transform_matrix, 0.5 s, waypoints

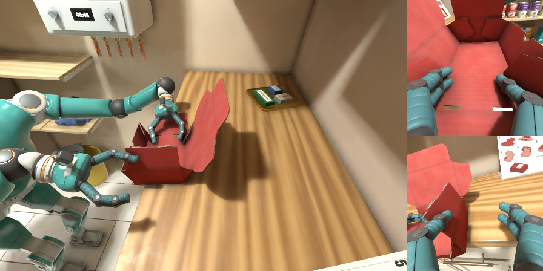R 646 -55 108, 94 20 -27, 16 -97 -19, 84, tips 0 -51 146, 12 50 146, -12 50 146. L 663 184 20, 22 -88 -42, -97 -18 -13, 79, tips 0 47 145, 12 -49 147, -12 -50 147. Base. Camera 862 -304 492, -10 74 -66, 99 14 1
right matrix: 0.297 0.157 0.942 0.646 -0.136 -0.969 0.204 -0.055 0.945 -0.189 -0.267 0.108; gripper: 0.084; thumb: 0.000 -0.051 0.146; index: 0.012 0.050 0.146; middle: -0.012 0.050 0.146
left matrix: -0.033 -0.975 0.221 0.663 -0.441 -0.184 -0.878 0.184 0.897 -0.127 -0.424 0.020; gripper: 0.079; thumb: 0.000 0.047 0.145; index: 0.012 -0.049 0.147; middle: -0.012 -0.050 0.147
base: 0.000 0.000 0.000

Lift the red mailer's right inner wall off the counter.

right matrix: 0.463 0.122 0.878 0.648 -0.100 -0.977 0.189 0.006 0.880 -0.176 -0.440 0.080; gripper: 0.085; thumb: 0.000 -0.052 0.146; index: 0.012 0.050 0.147
left matrix: -0.039 -0.975 0.220 0.664 -0.450 -0.179 -0.875 0.184 0.892 -0.133 -0.432 0.015; gripper: 0.083; thumb: 0.000 0.050 0.146
